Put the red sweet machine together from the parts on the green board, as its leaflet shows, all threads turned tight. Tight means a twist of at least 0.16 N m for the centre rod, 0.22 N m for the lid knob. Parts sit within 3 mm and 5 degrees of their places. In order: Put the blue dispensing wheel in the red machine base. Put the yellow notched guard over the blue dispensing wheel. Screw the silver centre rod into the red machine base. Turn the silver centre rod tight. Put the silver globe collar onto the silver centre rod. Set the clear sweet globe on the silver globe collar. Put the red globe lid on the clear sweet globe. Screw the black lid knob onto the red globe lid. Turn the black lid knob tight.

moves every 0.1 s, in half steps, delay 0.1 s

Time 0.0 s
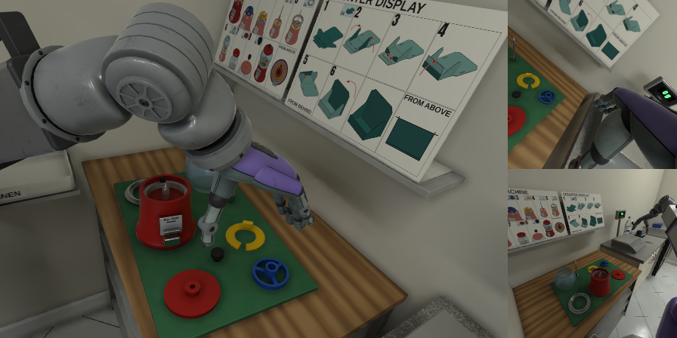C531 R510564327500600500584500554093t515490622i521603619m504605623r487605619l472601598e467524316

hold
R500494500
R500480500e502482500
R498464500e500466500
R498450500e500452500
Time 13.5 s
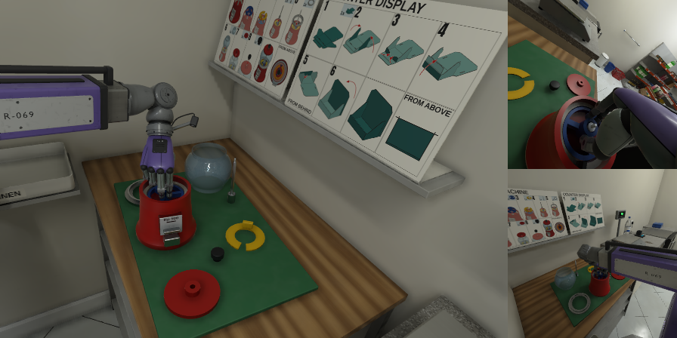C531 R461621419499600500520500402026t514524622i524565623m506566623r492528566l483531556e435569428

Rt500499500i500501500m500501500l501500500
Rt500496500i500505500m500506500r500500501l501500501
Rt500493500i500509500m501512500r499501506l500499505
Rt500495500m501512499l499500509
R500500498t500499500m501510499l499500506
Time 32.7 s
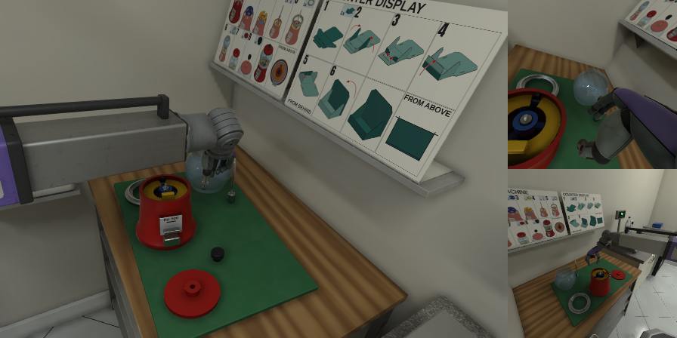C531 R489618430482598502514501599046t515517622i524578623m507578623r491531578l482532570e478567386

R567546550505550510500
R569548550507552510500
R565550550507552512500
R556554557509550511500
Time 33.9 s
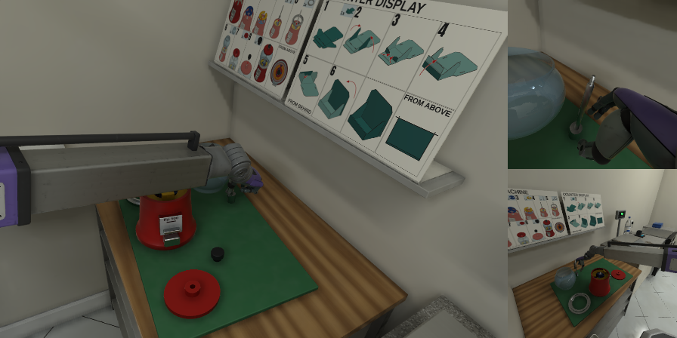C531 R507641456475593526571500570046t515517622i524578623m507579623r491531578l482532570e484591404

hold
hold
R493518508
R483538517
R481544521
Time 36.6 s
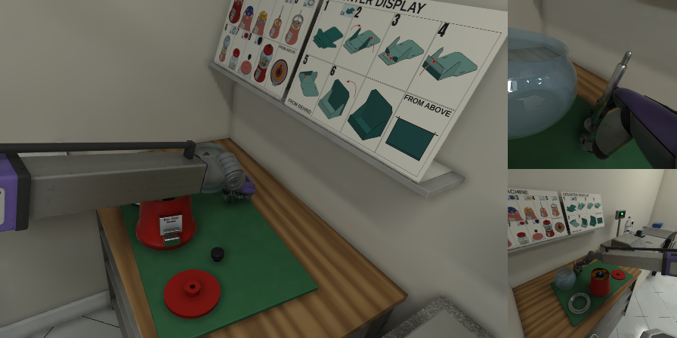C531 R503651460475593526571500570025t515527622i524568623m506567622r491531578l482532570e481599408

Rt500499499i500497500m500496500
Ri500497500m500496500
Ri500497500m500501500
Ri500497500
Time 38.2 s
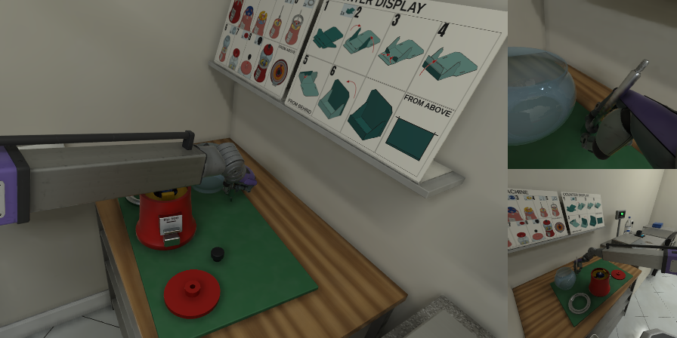C531 R502640459474593525569500572019t515528622i523561623m506563622r492529570l483530561e480590407

R457426457500470500500r500499496l501500497
R447422447500462500500m500494498r500500496
R442420444500458502500l500501498
R442420446500456502500
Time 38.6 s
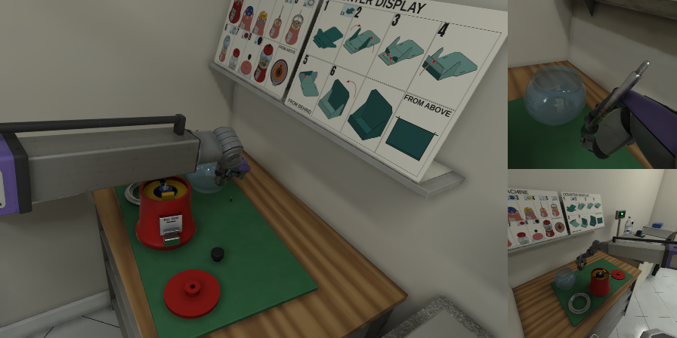C531 R492625449470594518550500586018t515528622i524560622m506563622r492528566l483531557e478577397

R438422444500454502500r500500497
R436426440498454502500
R432432436498452502500
R426444433500452502500
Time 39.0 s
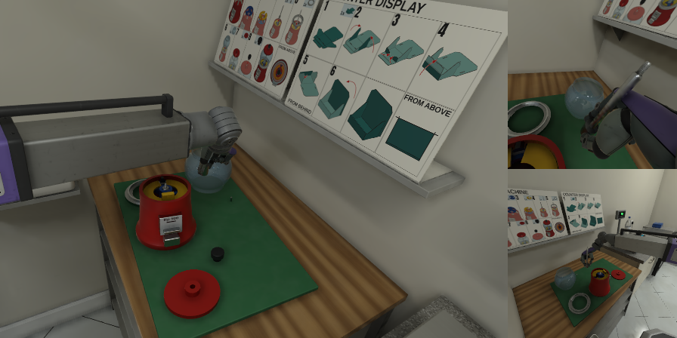C531 R479611437466594507521500598018t515528622i524560622m506563622r492528564l483531557e475564389

R421458429500450502500
R426476433500454502500
R436492442498462502500
R455510459498474502500
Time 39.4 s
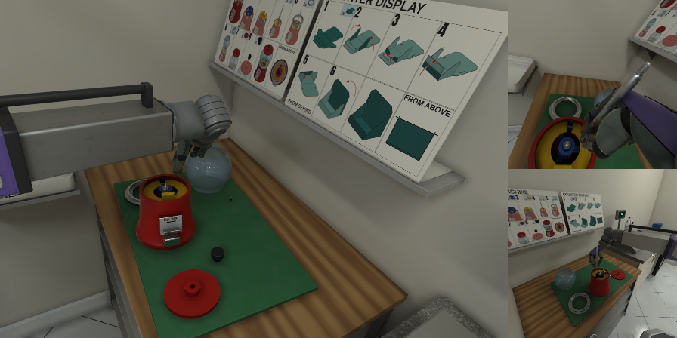C531 R464606424465594497490500600018t515528622i524560622m506563622r492528564l483531556e469560382

R477526477498486502500
R491526491500494502500
R498514496
hold
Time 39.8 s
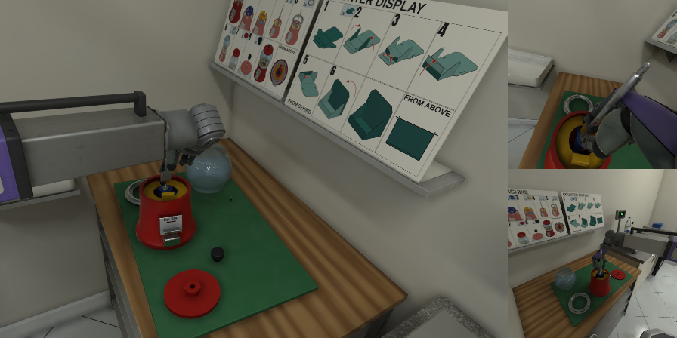C531 R461610421465593494484500599018t515528622i524560622m506563622r492528564l483531556e468564381

hold
hold
R496500496495500490500
R494502496493500482500
R494506496495500482500t502512496
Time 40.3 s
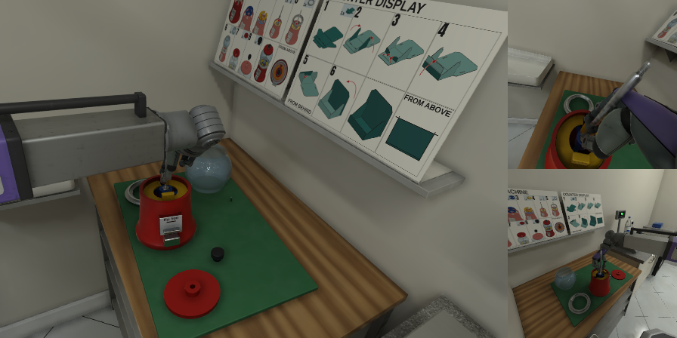C531 R461611420468595492484502599018t515528622i524559622m506563622r492528564l483531556e465562381

R496512498497498488500
R498516498498500494500
R498514498
R498508498500500498500
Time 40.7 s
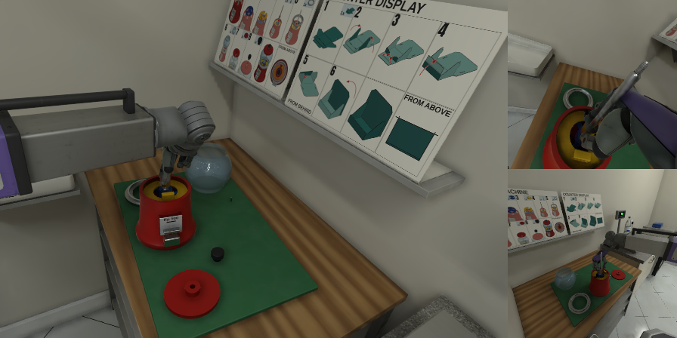C531 R461614420475596490484506598018t515528622i524560622m506563623r492528564l483531556e462564382

hold
hold
R500500496500520500500t502514496i499495499m500493498
R500500496500540500500t502516495m500492497
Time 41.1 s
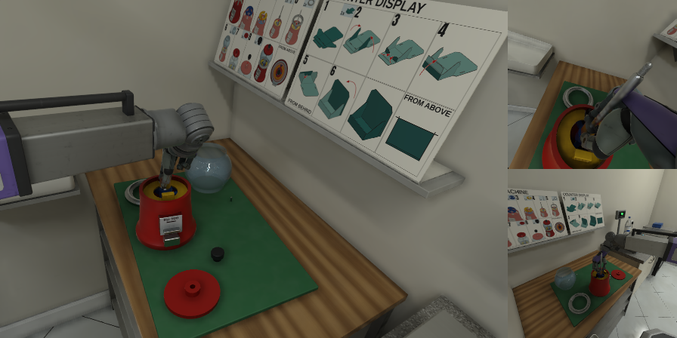C531 R461614421476597490485506599018t515528622i524559622m506562622r492528564l483531556e461564381

R500500494500556500500i498494498
R502500494500564500500m499492497
R500500494500570500500
R500500494500576500500
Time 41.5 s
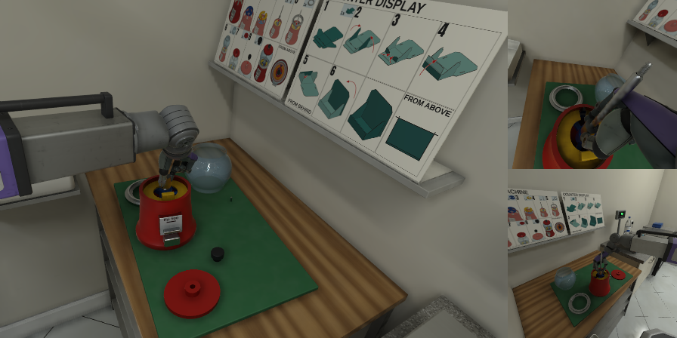C531 R461614420474596501524506597017t515529622i523560622m506563623r492528564l483531556e451564375

R500500494500586500500
R500500494500596500500
R498500492500606498500
R496500492500612498500
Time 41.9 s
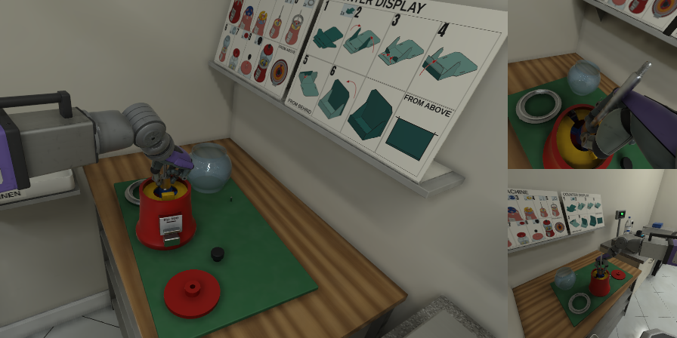C531 R461614420478596516576507565017t516529622i523560622m506563622r492528564l483531556e434564374

R496500494500616498500
R496500494500616498500
R496500496500610498500t500514495
R496500496498604498500
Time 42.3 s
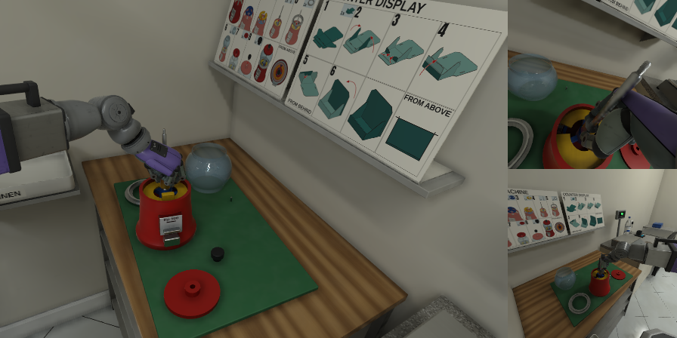C531 R461614420497596526599506491017t516529622i524560622m506563622r492528564l483531556e420564387

R496500496498592500500
R496500496500582500500
R496500498500574500500
R498500498498570500500t499515495
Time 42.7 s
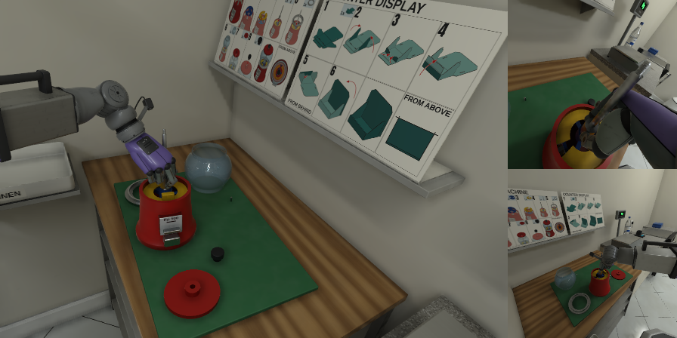C531 R461614419513596524575506434017t516529622i523560622m506562622r492528564l483531556e420564403

R498500498498568500500
R496500498500566502500
R496500498500566502500
R496500498500566502500
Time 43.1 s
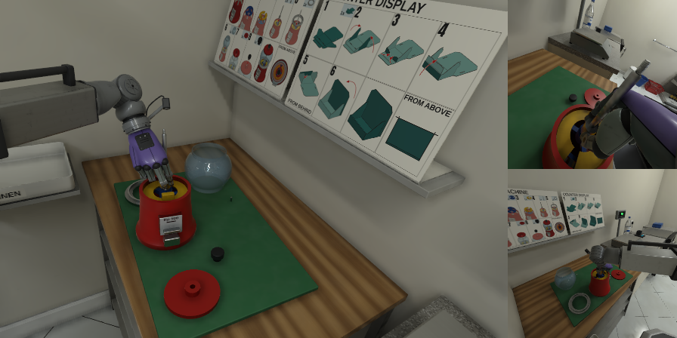C531 R461614419522596515537506407017t516529622i523560622m506562622r492528564l483531556e426564415

R496500498500562500500
R498500498500552500500
R498500498500532502500
R498500498500514502500
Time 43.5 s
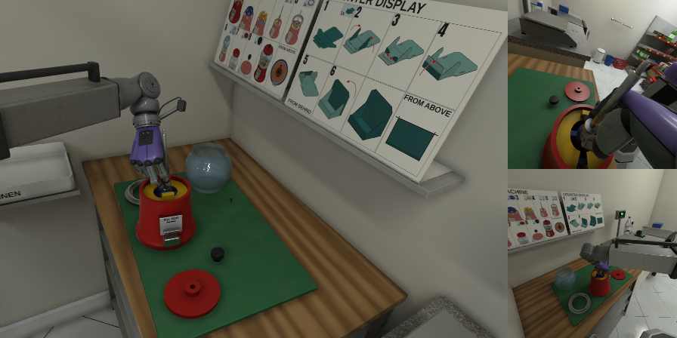C531 R461614419527596505499505400017t516528622i523560622m506562622r492528564l483531556e433564423

Rt498516495i499494499
hold
hold
R500500498500498500500t499508498i499497499m500496499r500500499
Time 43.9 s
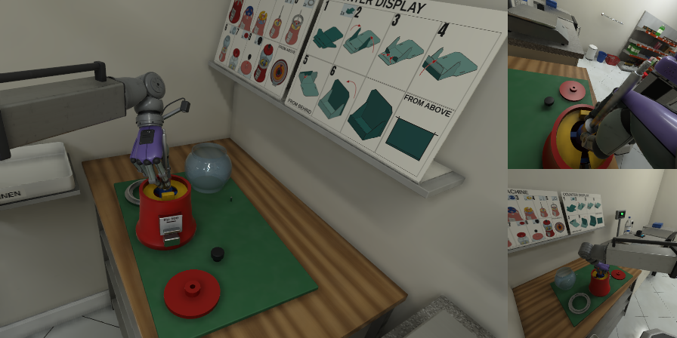C531 R461614419526596504496505400017t515528622i524560622m506562622r492528564l483531556e433564423

R500500498500494500500t501500500i499500500m500501500r500499500
R498500498500492500500i500501500r499500500
R500500498500490500500t500500499i500501500m500501500r500501500
R500500496500474500500t499500500i500501500m500501500r500501500
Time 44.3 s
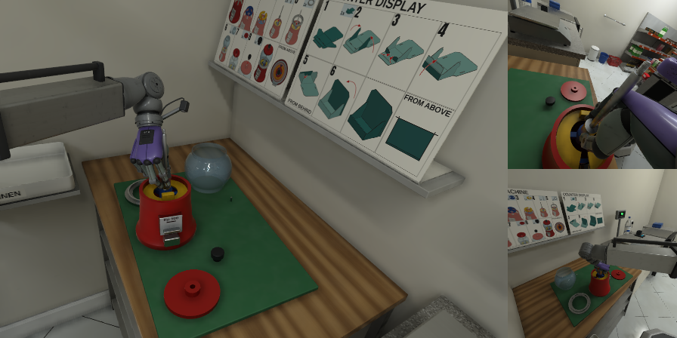C531 R461614419526596505500505400020t516527622i523561623m506563622r492528565l483531557e432564422

R502500496500456500500t499499500i500502500m500501500
R502498496500444500500t499495500i501508500m500505500r500500499
R502498496500438500500i500505500m500504500
R502496496500434500500t500497500m500504500r500500502l500500502
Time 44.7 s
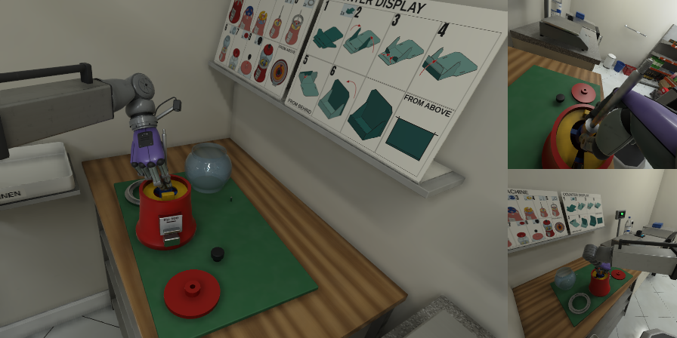C531 R461615419523597512530505405027t515524622i524566623m506567623r492529565l483531557e425565415

R502496496502432500500t500501500i500502500m500502500r500499505l500500508
R504496496502430500500i500502500m500502500r499501509l500500506
R504498498502430500500t500502500i500502500l500501508
R504498498500426500500i500502500l499501505
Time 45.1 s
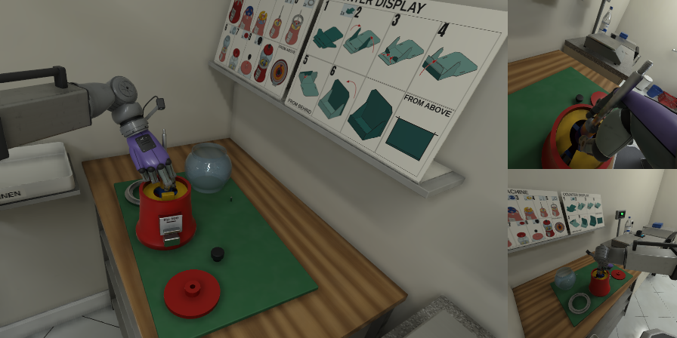C531 R462614419514597522571506430031t515523622i524569623m506570623r492529572l483531563e420564401

R504498498500420500500r500501503l499501504
R504498498502408500500r500501503
R504498500502396500500l500501502
R504496500502388500500r500501502l501500504
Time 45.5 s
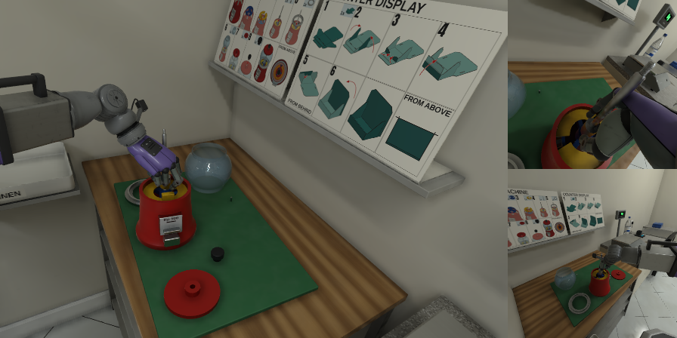C531 R462615420499597525598506482031t515524622i524570623m506570623r492530576l482532567e422564385

R504496500502386500500
R506496500504386500500l500500501
R506496502504386502500l500500501
R504496504504394502500
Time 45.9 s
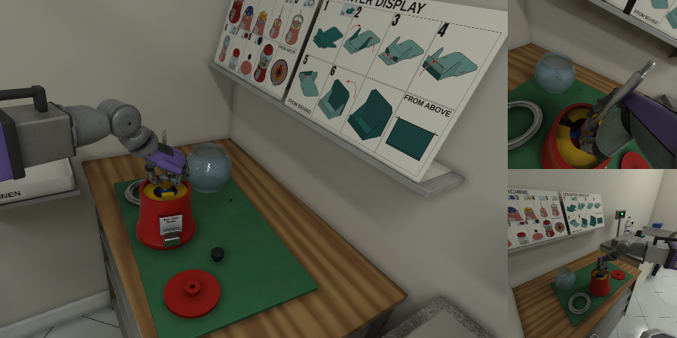C531 R461615420481597516581507558031t515524622i524571623m506570623r492531578l482532570e436564373

R502496504504402502500
R500496502502414502500
R500496502502422502500
R500496502500428502500
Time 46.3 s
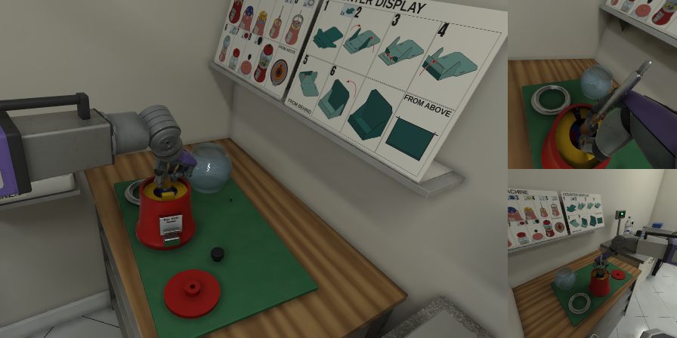C531 R461614420475597501529506595031t515524622i524571623m506570623r492531578l482532571e453564375

R498498502500432502500
R498498500500440502500
R500496500500448502500
R500496500500466502500
